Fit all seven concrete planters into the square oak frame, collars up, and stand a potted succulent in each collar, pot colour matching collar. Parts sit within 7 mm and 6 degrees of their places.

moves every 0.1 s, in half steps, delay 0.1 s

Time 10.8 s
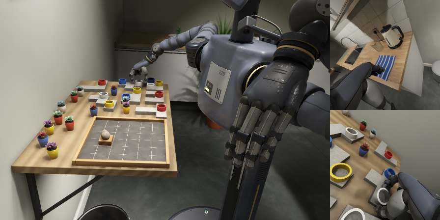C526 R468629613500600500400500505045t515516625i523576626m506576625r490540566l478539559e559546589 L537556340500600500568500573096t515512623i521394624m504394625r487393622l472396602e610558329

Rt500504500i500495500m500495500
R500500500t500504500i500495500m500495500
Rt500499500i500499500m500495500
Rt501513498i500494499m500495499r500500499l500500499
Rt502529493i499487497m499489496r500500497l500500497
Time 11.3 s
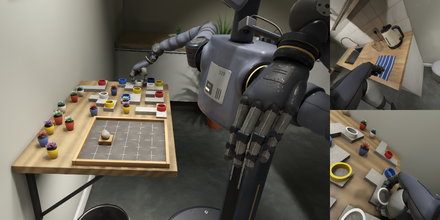C526 R468629613500600500400500505039t515518625i524572626m506571626r490540566l478539559e559546589 L537556339500600500568500573096t515512623i521394624m504394625r487393622l472396602e610558329

Rt503535489i498484496m499486494l501500497
R500498500t503529491i498486496m500488495r500500497
R500482498t504534489i498481495m500483494r500500497l501501498
R500458496t505537487i498479494m500481493l501501498
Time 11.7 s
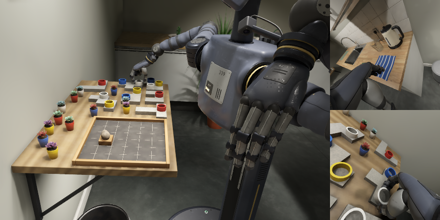C526 R468629613500600500400500505036t515521624i523572625m506571625r490540563l479539556e559546589 L537556340500600500568500573096t515512623i521394624m504394625r487393622l472396602e610558329

R500432482500498500500t505540484i498477493m499479492r500500497l500500498
R503412464500494502500r500500497l500500498
R503418444500484502500i497477493l500500498
R504440427500472502500r500501497l500501498
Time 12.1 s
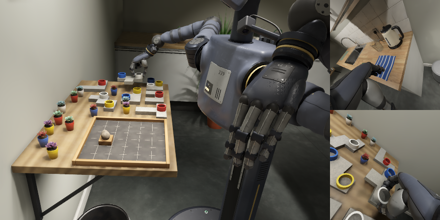C526 R469615608500600500400500501035t516522624i525572626m506571626r490540559l479540554e563540587 L537556340500600500568500573096t515512623i521394624m504394625r487393622l472396602e610558329

R503464417498464502500
R502482415498462502500e518506494
R504492415498462502500r500501499l500501499
R504494413498464502500
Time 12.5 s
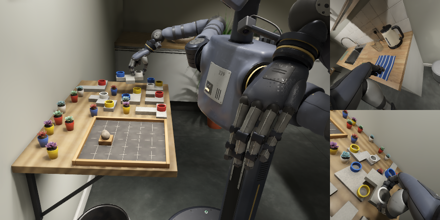C526 R470608587500600500404500471035t516522624i524572626m506571626r490541557l478541552e568539585 L537556340500600500568500573096t515512623i521394624m504394625r487393622l472396602e610558329

R504494413498464502500
R504496413498462502500t503539485m500479491r500501499
R502498415498462502500
R504498413498464502500
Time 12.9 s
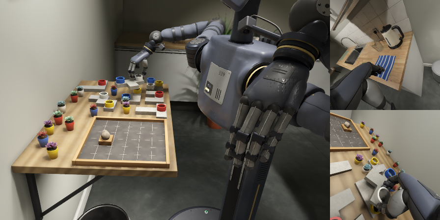C526 R471608568499600500416499445035t515522624i524572626m507571626r490542556l478542551e567542586 L537556340500600500568500573096t515512623i521394624m504394625r487393622l472396602e610558329

R504496413498464502500
R504496413498462502500
R504496415498462502500
R504496415498464500500
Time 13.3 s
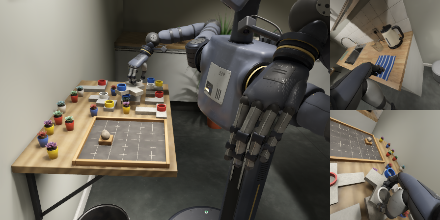C526 R472608549498600499435498424035t515522624i524572626m507571626r490542556l478542551e561545588 L537556339500600500568500573096t515512623i521394624m504394625r487393622l472396602e610558329

R504498415498464500500
R502498413496464500500
R504496413496464500500
R504496415498464502500
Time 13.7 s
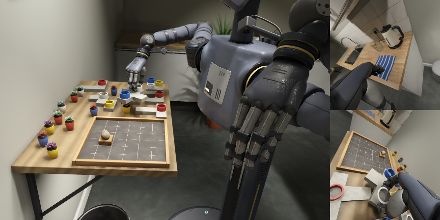C526 R473608533499600498455498411035t515522624i524572626m507571626r490542556l478542551e552546591 L537556340500600500568500573096t515512623i521394624m504394625r487393622l472396602e610558329

R504496415498464502500
R504498415496462500500
R502502413496462500500
R502506413498464500500
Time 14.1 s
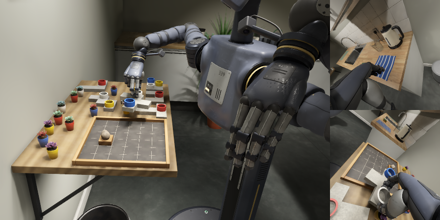C526 R474609512500600497486497401035t515522624i524572626m507571626r490542556l478542551e530551592 L537556340500600500568500573096t515512623i521394624m504394625r487393622l472396602e610558329

R504520415498472500500
R505534421498480500500
R503540446
R502538474
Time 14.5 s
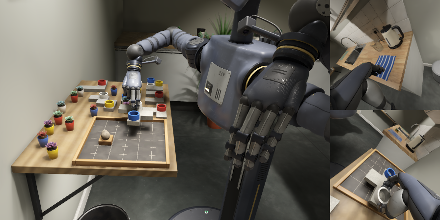C526 R475616495501600497502497400035t515522624i524572626m507571626r490542556l478542551e511557588 L537556339500600500568500573096t515512623i521394624m504394625r487393622l472396602e610558329

R503524492
R502506500t505539485i497476493r499501500
hold
R500496500498500500500
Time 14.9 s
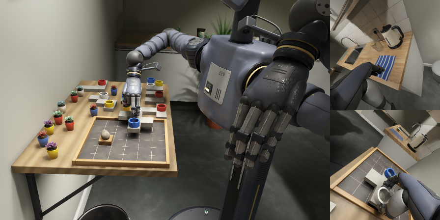C526 R475620494500600497502497400035t516522624i525572626m507571626r490543556l478542551e509558588 L537556340500600500568500573096t515512623i521394624m504394625r487393622l472396602e610558329

hold
hold
R498502498496496500500
R493506495496492500500
R495506494
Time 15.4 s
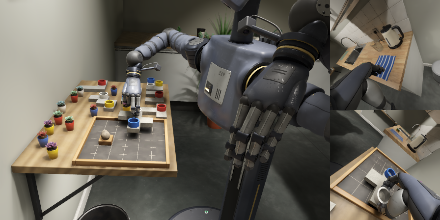C526 R475620494500600496503496400035t516521624i525572626m507571626r490543556l478542551e509558588 L537556339500600500568500573096t515512623i521394624m504394625r487393622l472396602e610558329

R498500496498498500500 L500500500
hold
hold
hold
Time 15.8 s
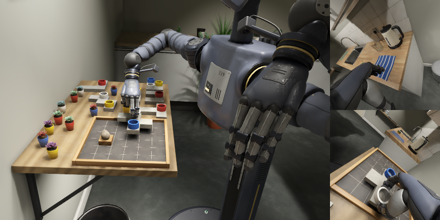C526 R474621493500600495506495400035t516521624i525572626m507571626r490543556l478542551e507558587 L537556340500600500568500573096t515512623i521394624m504394625r487393622l472396602e610558329

hold
hold
R502498502
R502500504500502500500
R502504502
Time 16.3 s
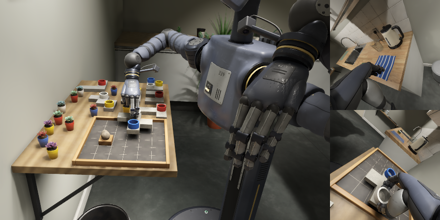C526 R474621494500600496505495400035t516521624i525572626m507571626r490543556l478542551e508558587 L537556340500600500568500573096t515512623i521394624m504394625r487393622l472396602e610558329

R500506500
R500508500
R502508500
R502508500
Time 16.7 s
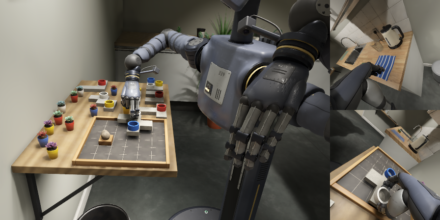C526 R474623494500600496505496400035t516521624i525572626m507571626r490543556l478542551e508559587 L537556340500600500568500573096t515512623i521394624m504394625r487393622l472396602e610558329

R500506500
R500506502
R502508502
R502508500
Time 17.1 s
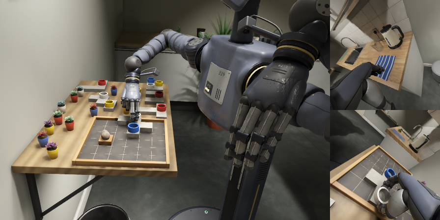C526 R474626494500600496505496400035t516521624i525572626m507571626r490543556l478542551e507559587 L537556340500600500568500573096t515512623i521394624m504394625r487393622l472396602e610558329

hold
hold
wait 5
R500500500500500500500t502523494i498486497m499488496
Rt500502500i500499500m500499500
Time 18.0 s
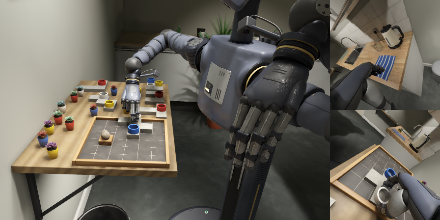C526 R474627494500600496505496400035t516521624i525572626m507571626r490543556l478542551e507559587 L537556340500600500568500573096t515512623i521394624m504394625r487393622l472396602e610558329

R502500498t500499500i500501500m500501500
Rt500498500i500503500m500503500
Rt500498500i500504500m500504500
Rt500494499i500506499m500507499r500499502l500499501
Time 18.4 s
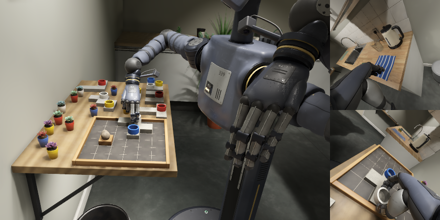C526 R474627494500600496505496400040t516518625i525574626m507573626r490543556l478542551e507559587 L537556340500600500568500573096t515512623i521394624m504394625r487393622l472396602e610558329

Rt499493499i499505499r500498503l501498503
Rt499496500r501497505l501497504
R500500502t499499500i499501500r500499506l501499505
Rt500501500m499500500
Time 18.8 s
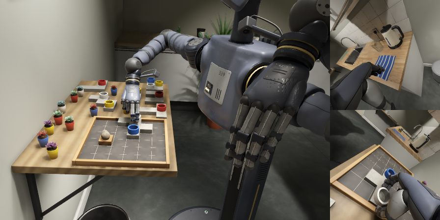C526 R474627494500600496505496400053t516512624i524580625m507580625r490541559l478540554e507559587 L537556339500600500568500573096t515512623i521394624m504394625r487393622l472396602e610558329

Rr500500504l500500503
Rt500501500r500500502
Rr500500502l500500502
Rr500500501
R500488504t500496500i500504500m500505500
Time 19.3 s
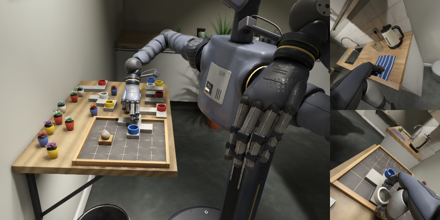C526 R474627494500600496505496400052t515513624i524580625m506580625r490541565l478539559e507559587 L537556339500600500568500573096t515512623i521394624m504394625r487393622l472396602e610558329

R501466508
R505458530500502500500m500504500
R510464561500506500500
R512476587502510500500e596466524
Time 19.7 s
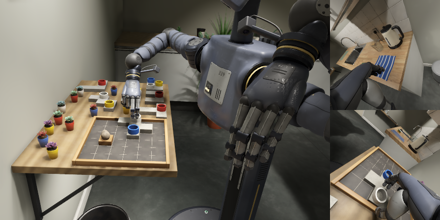C526 R475621499500600496504496400059t515510624i524584625m506584625r490541566l478539559e516554590 L537556339500600500568500573096t515512623i521394624m504394625r487393622l472396602e610558329

R513490601502512500500
R514498607502514500500
R514500607502516498500
R513500605502516498500
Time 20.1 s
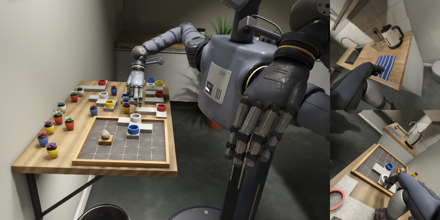C526 R477618518499600497495497400059t515510624i524584625m506584625r490541566l478539559e533549592 L537556340500600500568500573096t515512623i521394624m504394625r487393622l472396602e610558329

R513500605502516500500
R514500607502516500500
R514500607502514500500
R511500605502514500500
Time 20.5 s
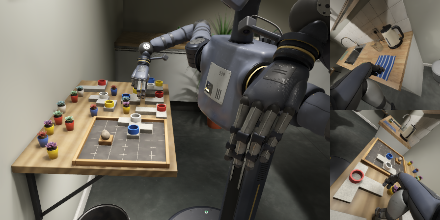C526 R480618545499600497481497402059t515510624i524584625m506584625r490541566l478539559e554545590 L537556340500600500568500573096t515512623i521394624m504394625r487393622l472396602e610558329

R511500605502516498500
R513502605504516498500
R513500605504514500500
R514500607502514500500
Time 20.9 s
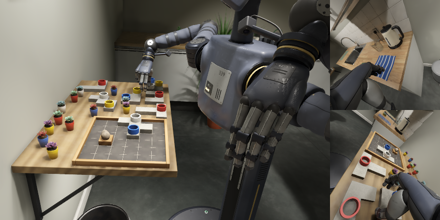C526 R482618566500600498471498404059t515510624i524584625m506584625r490541566l478539559e560545589 L537556340500600500568500573096t515512623i521394624m504394625r487393622l472396602e610558329

R514500607502516500500
R513502603502514498500
R513504595502512498500
R509510576502508500500
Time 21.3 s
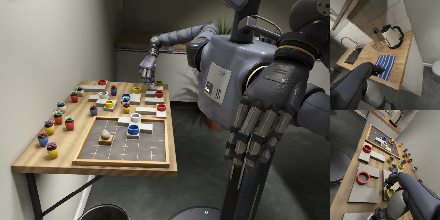C526 R486618592500600499460499408060t515510624i524584625m506584625r490541566l478539559e561548589 L537556340500600500568500573096t515512623i521394624m504394625r487393622l472396602e610558329

R504520550
R502520526
R501510510
hold
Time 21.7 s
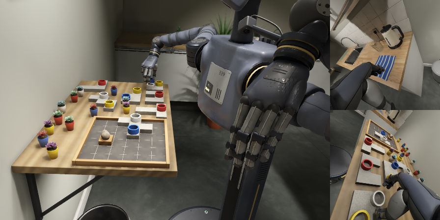C526 R486622602500600499458499409060t515510624i524584625m506584625r490541566l478539559e558550590 L537556340500600500568500573096t515512623i521394624m504394625r487393622l472396602e610558329

hold
hold
hold
R500518498t500507500i500495500m500495500
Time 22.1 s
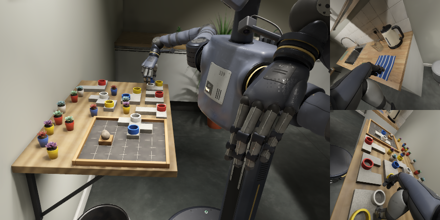C526 R486622602500600500458500409060t515510624i524584625m506584625r490541566l478539559e558550590 L537556340500600500568500573096t515512623i521394624m504394625r487393622l472396602e610558329

R500532498
R500534498i500495500m500495500
R500526500t500504500i500495500m500495500
R500514500t500503500i500495500m500495500
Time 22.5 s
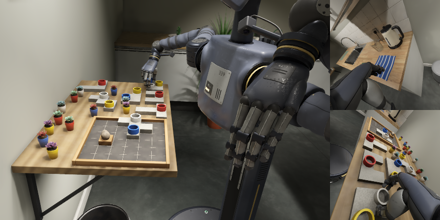C526 R486629601500600500458500409047t515517624i524578625m506579625r490541566l478539559e557553590 L537556340500600500568500573096t515512623i521394624m504394625r487393622l472396602e610558329

Rt500503500i500495500m500495500
Rt500503500i500495500m500496500
Rt500503500i500499500m500496500
Rt500499500m501500500
Rt501514497i499492498m500494498r500500499l501500499
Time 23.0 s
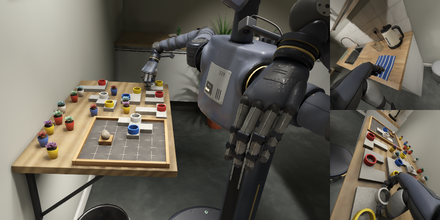C526 R486629601500600500458500409039t515520624i524574625m506574625r490541566l478539559e557553591 L537556340500600500568500573096t515512623i521394624m504394625r487393622l472396602e610558329

Rt502529492i498484497m500487496r500500497l501500497
R500500500t504539486i498479495m499481493
R500496500t503534489i498482495m499483494r500500497
R500476498t503527492i498484496m499486495r500500497l501501498
R501452492t503529491m500485495l501501498
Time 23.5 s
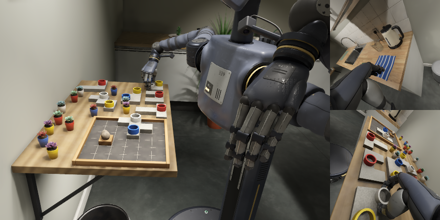C526 R486629601500600500458500409036t515521624i524572625m506572625r490540562l479539556e557553591 L537556340500600500568500573096t515512623i521394624m504394625r487393622l472396602e610558329

R502428476500496500500t504534488i498482495m500485495r500500497l500500498
R504412459502490500500t504538486i498481495m500484495l500500498
R505426445502478500500t504540484i498480494m500483494r500501497l500500498
R507452439500468498500l500501498
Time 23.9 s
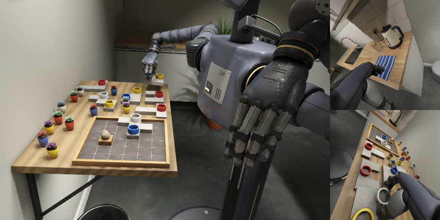C526 R487612593499600500466500406036t516521624i523572625m506571624r490541559l479540553e562546588 L537556340500600500568500573096t515512623i521394624m504394625r487393622l472396602e610558329

R505472441500464498500r500501498l500501498
R503484446500462500500
R503490446502462500500r499501498l500501499
R505494445502464500500
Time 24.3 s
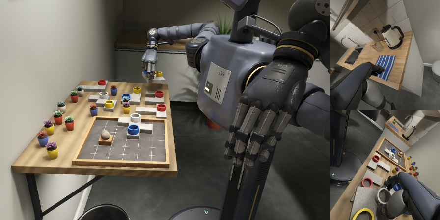C526 R488608581500600501494501400036t516521624i523572625m506571624r490542557l478541551e561545589 L537556340500600500568500573096t515512623i521394624m504394625r487393622l472396602e610558329

R505496443500464500500
R505496445500462498500
R505496445502462498500
R505498445502462500500
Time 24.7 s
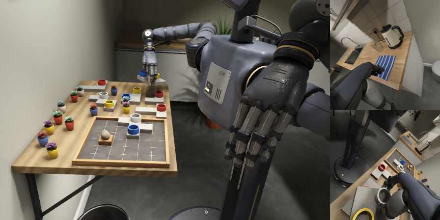C526 R489608570500600500519500402036t516521624i523572625m506571624r490542556l478542551e558545589 L537556340500600500568500573096t515512623i521394624m504394625r487393622l472396602e610558329

R505498445502464502500
R507496443500464500500
R507496443500462500500
R505496445502462500500
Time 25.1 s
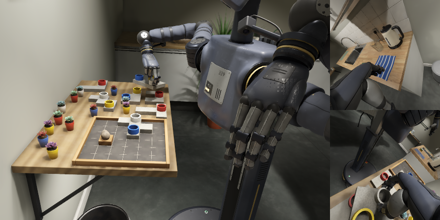C526 R491608558500600501546501411036t516521624i523572625m506571624r490542556l478542551e552546591 L537556340500600500568500573096t515512623i521394624m504394625r487393622l472396602e610558329

R503496446502464500500
R505496445500464500500
R505496445500464502500
R505496445502462502500
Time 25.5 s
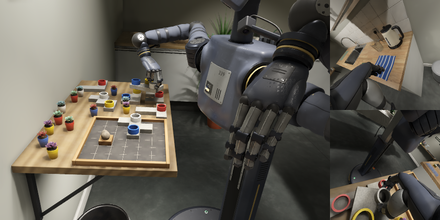C526 R492608545499600501572501430036t516521624i523572625m506571624r490542556l478542551e541548592 L537556340500600500568500573096t515512623i521394624m504394625r487393622l472396602e610558329

R505498445502462500500
R505498445500464500500
R505496445500464502500
R505496445502462502500
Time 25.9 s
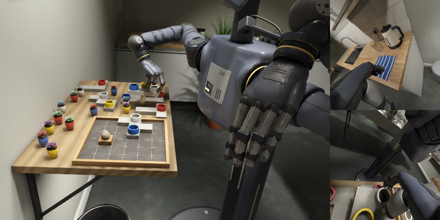C526 R493608534499600501587502450036t516521624i523572625m506571624r490542556l478542551e531550592 L537556340500600500568500573096t515512623i521394624m504394625r487393622l472396602e610558329

R507496443500462502500
R505496443500464502500
R505496445500464502500
R505498445500464502500
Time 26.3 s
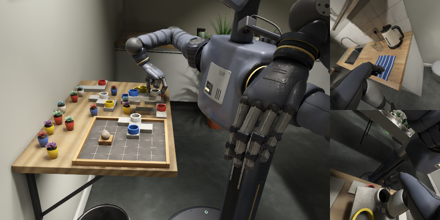C526 R494608520497600500598503481036t516521624i523572625m506571624r490542556l478542551e510557588 L537556340500600500568500573096t515512623i521394624m504394625r487393622l472396602e610558329

R505498445500462500500
R505496445500462500500
R505496445500464502500
R505496445500464502500
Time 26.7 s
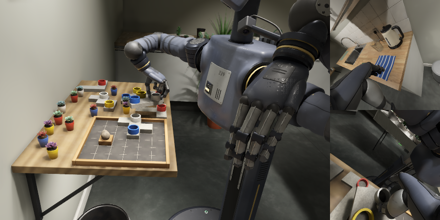C526 R496608508497600500600503509036t516521624i523572625m506571624r490542556l478542551e490564577 L537556340500600500568500573096t515512623i521394624m504394625r487393622l472396602e610558329

R507496445500462502500t503539484r500501500e418518431
R505498445500462502500
R505496445500464502500
R505496445498464502500
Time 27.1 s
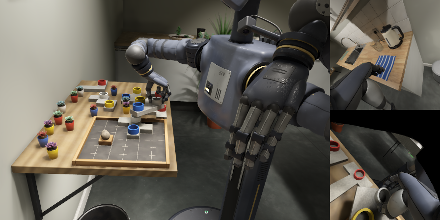C526 R497608496497600499593503537036t515521624i523572625m506571624r490543556l478542551e473568560 L537556340500600500568500573096t515512623i521394624m504394625r487393622l472396602e610558329

R505496445498462502500e442498413
R507498445498462502500e446474416
R507496445498464502500e454462414
R505496445498464502500e462454411
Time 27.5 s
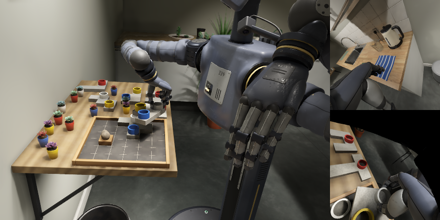C526 R498608484497600498578504562036t515521624i523572625m506572624r490543556l478542551e462565541 L537556340500600500568500573096t515512623i521394624m504394625r487393622l472396602e610558329

R505498445498464502500e468448411
R505500447500462500500e476450410
R505500443500462500500e482456409
R507506439498464502500e489464405
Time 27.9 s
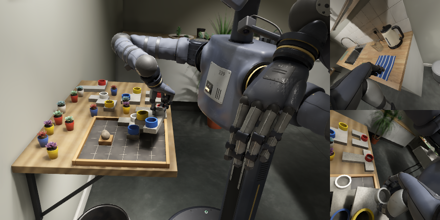C526 R499609472498600497557503582036t515521624i523572625m506572624r490543556l478542551e456555520 L537556340500600500568500573096t515512623i521394624m504394625r487393622l472396602e610558329

R506522433498472502500e496478406
R506536431498480500500e502500409
R504542451498488500500e503516440
R502536478e500520476
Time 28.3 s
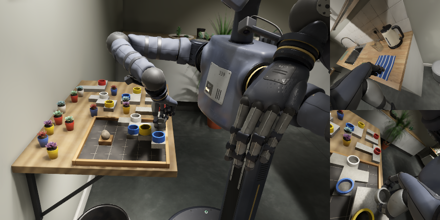C526 R501616458498600497543503590036t515521624i523572625m506572624r490543556l478542551e456554501 L537556339500600500568500573096t515512623i521394624m504394625r487393622l472396602e610558329

R502520496e501514492
Re498502504
hold
hold
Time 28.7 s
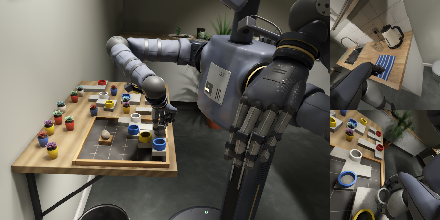C526 R501619457498600496543504590036t515521624i523572625m506572624r490543556l478542551e456556500 L537556340500600500568500573096t515512623i521394624m504394625r487393622l472396602e610558329

R502500500498500502500
R500502498499500506500
R498504496501500510500
R498502498501500508500
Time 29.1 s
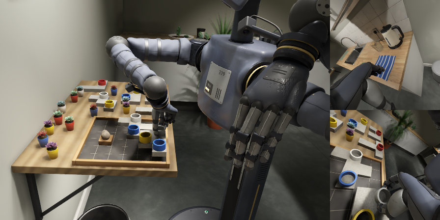C526 R500620457494600497543505590036t515521624i523572625m506572624r490543556l478542551e456556499 L537556340500600500568500573096t515512623i521394624m504394625r487393622l472396602e610558329

R500500498
R502502500
R500506502
R500508502m499483495
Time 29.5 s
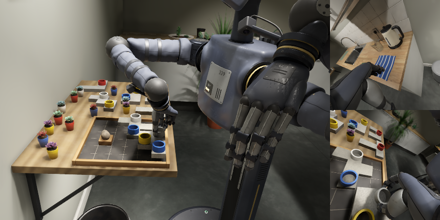C526 R500622457493600497542506590036t515521624i523572625m506572624r490543556l478542551e457557498 L537556339500600500568500573096t515512623i521394624m504394625r487393622l472396602e610558329

R500508500
R502508500
R504508500
R504508500498498500500
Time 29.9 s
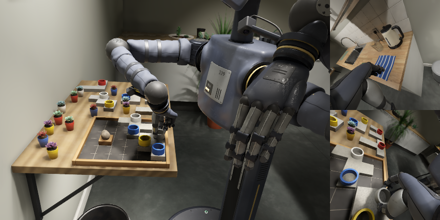C526 R501624457493600497542506590035t515521624i523572625m505572625r490543556l478542551e457559498 L537556339500600500568500573096t515512623i521394624m504394625r487393622l472396602e610558329

R502506500
R502506500
R500506500
R500502500
